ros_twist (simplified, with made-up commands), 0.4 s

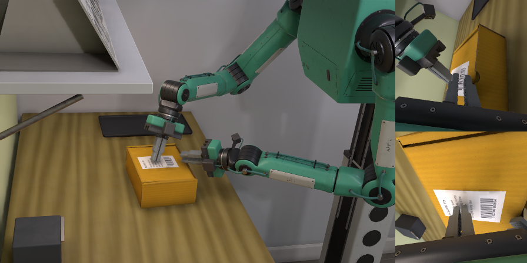R 565 -106 100, 29 37 -88, -94 -8 -34, 3. L 474 -97 103, 78 -58 -23, -31 -3 -95, 10. Base. Camera 822 1290 862, -24 -87 -42, -97 22 9

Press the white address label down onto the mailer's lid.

right_twist: {linear: {x: -0.002, y: 0.000, z: 0.015}, angular: {x: 0.00, y: 0.00, z: 0.00}}
right_gripper: {position: 0.007}
left_twist: {linear: {x: -0.116, y: 0.059, z: 0.095}, angular: {x: 0.00, y: 0.00, z: 0.00}}
left_gripper: {position: 0.050}
cmd_vel: {linear: {x: 0.000, y: 0.000}, angular: {z: 0.000}}
